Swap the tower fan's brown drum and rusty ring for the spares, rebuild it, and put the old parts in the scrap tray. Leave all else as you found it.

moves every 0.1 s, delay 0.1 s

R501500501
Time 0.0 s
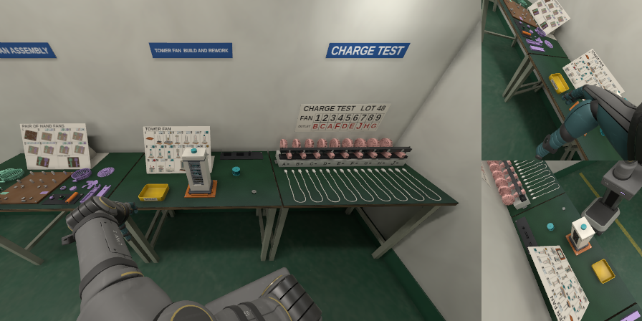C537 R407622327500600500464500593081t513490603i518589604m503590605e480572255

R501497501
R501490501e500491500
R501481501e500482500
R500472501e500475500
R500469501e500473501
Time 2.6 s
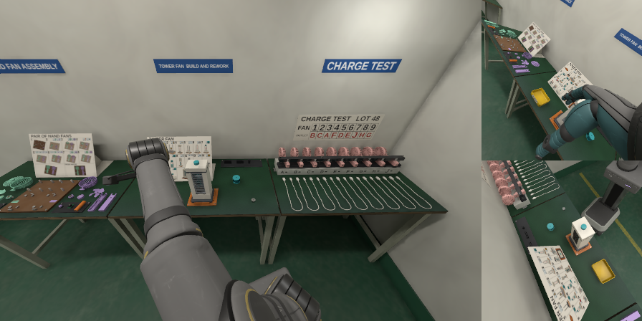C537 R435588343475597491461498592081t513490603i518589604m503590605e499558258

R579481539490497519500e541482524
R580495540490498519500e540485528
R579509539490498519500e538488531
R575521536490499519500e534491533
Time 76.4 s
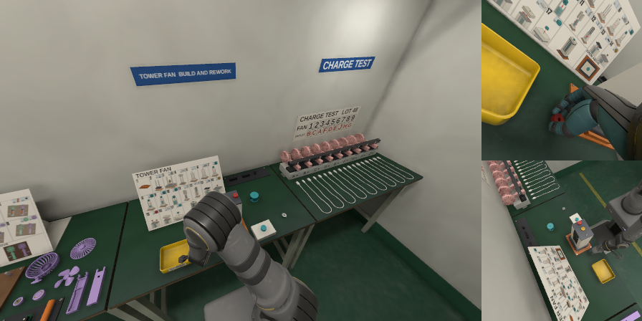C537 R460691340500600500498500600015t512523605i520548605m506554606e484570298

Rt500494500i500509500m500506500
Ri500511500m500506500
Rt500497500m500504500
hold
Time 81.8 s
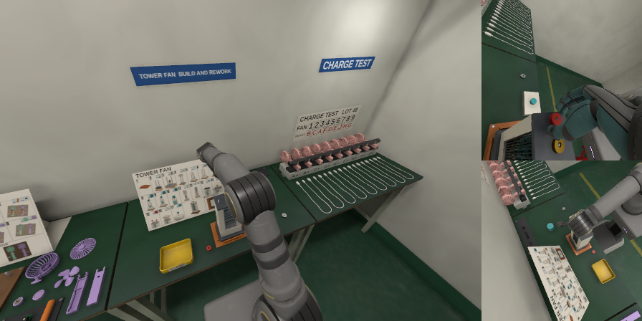C537 R492631367500600500591500459031t512517605i520561605m506561606e502565308

hold
hold
Rt501504500i500497500m500496500
Rt501506500i500495500m500494500
Ri500494500m500494500
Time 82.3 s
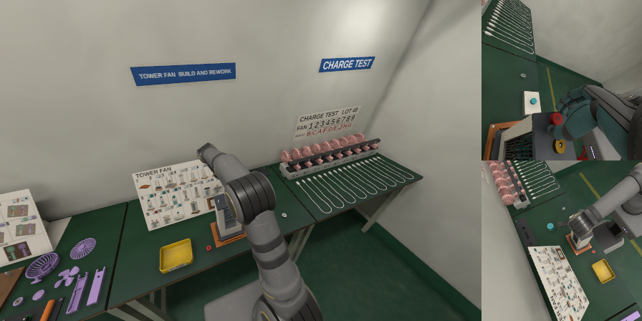C537 R493631367500600500591500459030t512518605i520560605m506560606e502565308

Rt500505500i500494500m500494500
Rt500499500i500494500m500494500
Rt500499500i500494500m500494500
Ri500494500m500499500
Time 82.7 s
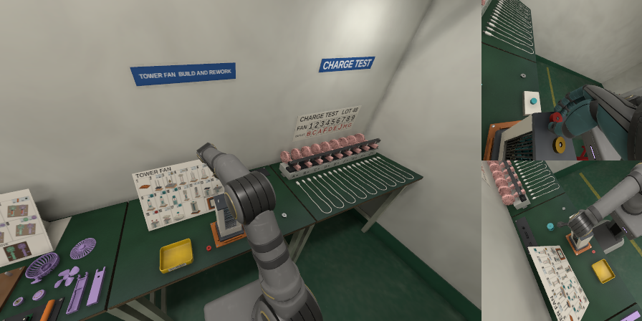C537 R493631367500600500591500459018t513522605i520552606m506552606e502565308

Ri500494500m500500499
Rt500505499i499498499m500496498
Rt501510498i499497498m499493498
Rt501514496i498495497m499492497
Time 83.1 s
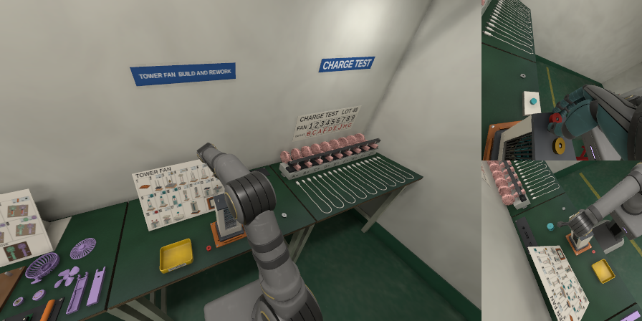C537 R493631367500600500591500459014t513523605i520549606m505551606e502565308

Rt500510498i499495498m499494498
hold
R500499501500495500500t500509498
R500499501500486500500
R500499501500468500500
R500499501500451500500
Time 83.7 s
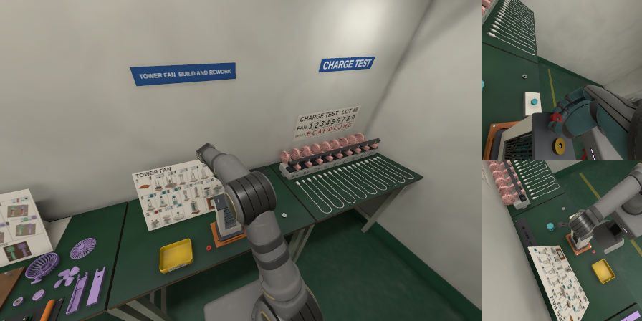C537 R493631367500600500595500468014t513523605i520549605m505551606e503563306

R500499500501439500500t499511497i499494498m500493497
R500499500501434500500t499509497i499495498m500494497
R500499500500433500500t499511497
R500499500500433500500t499512496i499494498m500493497
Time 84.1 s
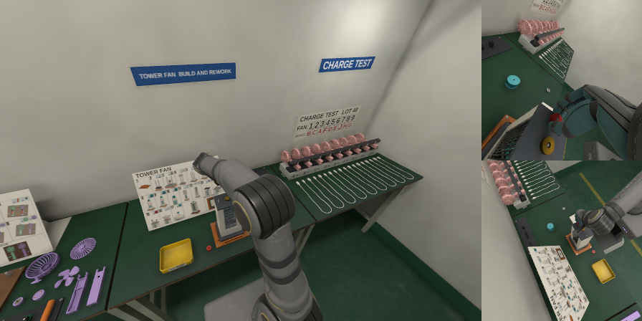C537 R492631368500600500593500538014t514523604i520549605m505550605e511555292

R500499500500433500500t499514496
R501499499500434500500
R501499499500438500500
R501499499500443500500
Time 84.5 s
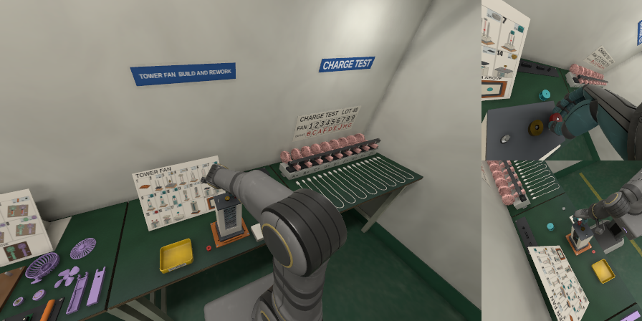C537 R492631368500600499537501593013t514524604i520549605m505550605e521551279

R501499500501449500500
R502499501501455501500
R502500502501460501500
R502500502500462501500
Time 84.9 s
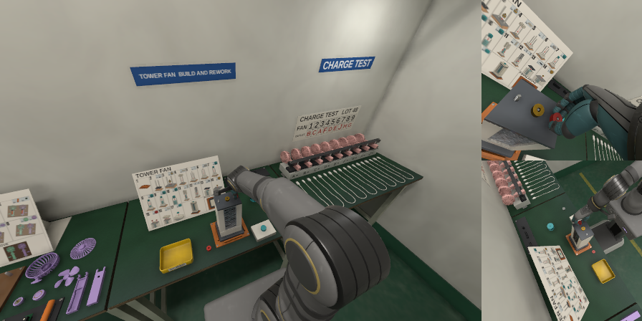C537 R492631367500600500477500597013t513524604i520549605m505550606e526551276

R502500502500460500500
R502499501500458501500
R501499501500455501500
R501499501500449501500t498512497i498493498m500492497
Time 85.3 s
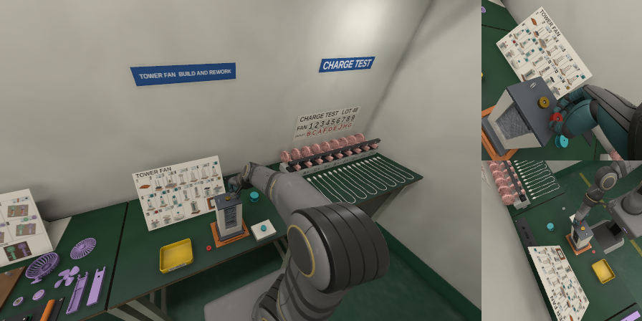C537 R492631367501600500434501575013t513524604i521549605m505551606e524551281

R501499502500441501500e462511542
R501499502500436501500
R500499502500433501500
R501499502499433501500
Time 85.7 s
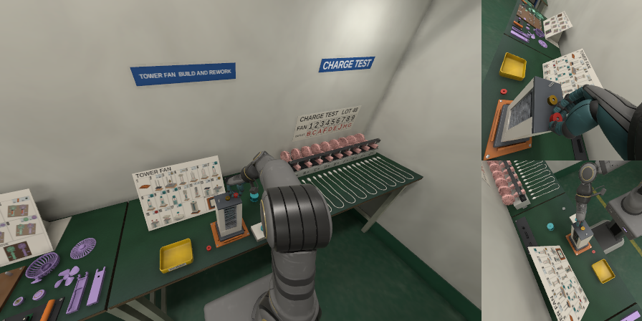C537 R492631367501600501401501515013t513524605i520549606m505550606e512556296

R502500502499433501500
R502500501498433501500
R502500501499435500500
R501500501498453500500e488522525
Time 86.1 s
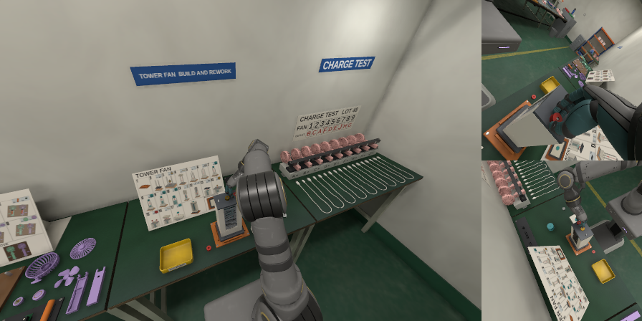C537 R492631367500600501420501439013t513524605i520549606m505551606e506565311

R501500501499475500500
hold
hold
hold
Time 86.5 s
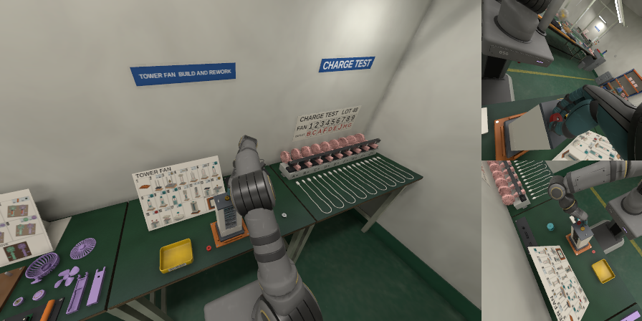C537 R492631367500600501443501418013t512524605i520549606m505551606e504568314

R500499502499502500500t499510497i499495498m500494497
R500499502499504500500t500504499i500498499m500497499
R500499501500507500500t500499500i500501500m500501500
R500499501500511500500t500499500i500501500m500501500
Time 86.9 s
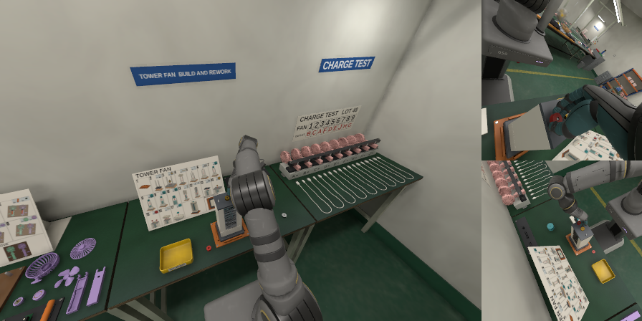C537 R492631367500600500440500420015t512523605i520550606m506552606e505568314

R500498501500528500500t500498500i499502500m500501500
R500497501500548500500t500498500i500502500m500502500
R500497501500562500500t500495500i499505500m500506500e513473463
R500498501500568501500i499509499m500508499
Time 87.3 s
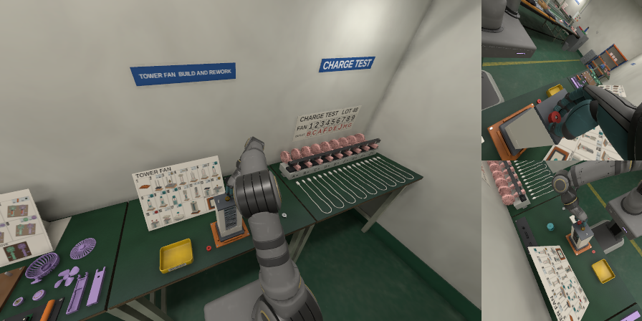C537 R492630367501600501410501456022t512520605i520554606m506555606e508562306

R500499501500568501500t500498500m500505499
R501499500500568501500i500504500
R501500500500567500500t500501500i501500500
R501500500500566500500
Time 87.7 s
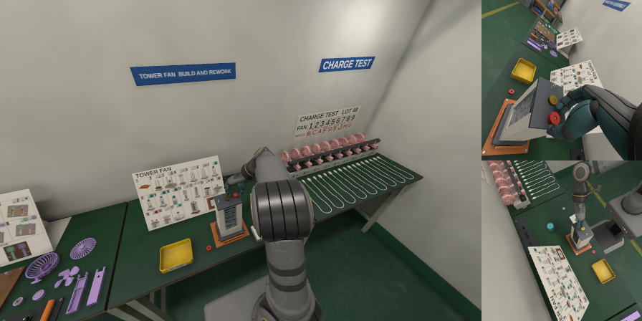C537 R492630367500600500404500526030t512518605i519561605m506560605e513555294

R501500501500558500500
R500499502501550500500
R499498502502543500500
R499498502502541500500
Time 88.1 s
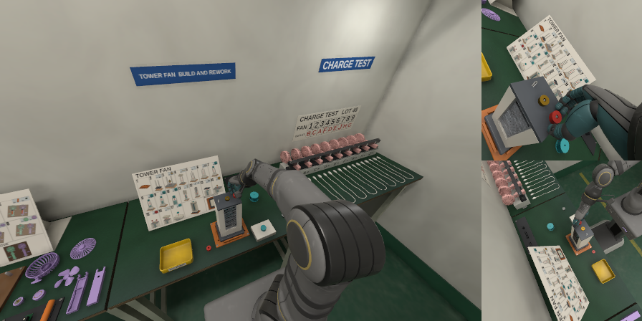C537 R492630367501600498442502582028t512519605i520560605m506560605e526551280

R499498502501540500500
R499499502501540500500
R500499502500542500500
R501499502501550500500
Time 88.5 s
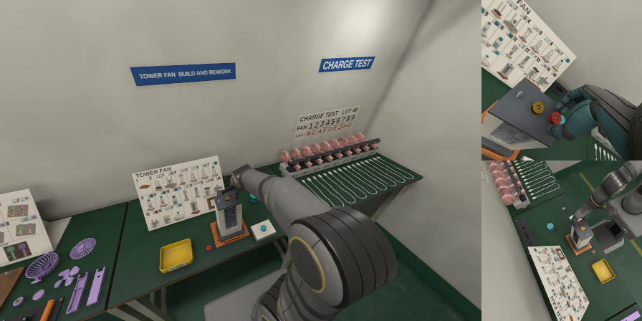C537 R492630367500600499492501600028t512519605i520560605m506560605e525551276

R501499502501559500500
R501499503502565500500
R501499503501568499500
R501500501501569499500
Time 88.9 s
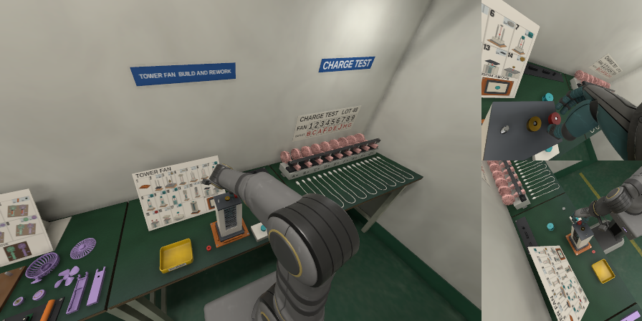C537 R492630368499600500552501585028t512519605i520560605m506560605e520551281

R501500500500570499500
R501501499500570500500
R501502499499569500500
R500503499499569500500
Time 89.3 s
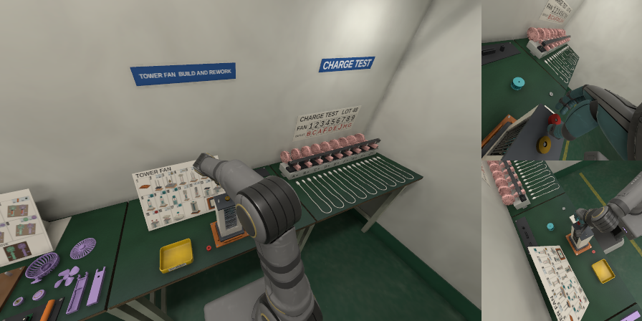C537 R493630368499600501600501508028t512519605i520560605m506560605e506558299

R500503499499565500500
R500502500499546500500
hold
hold
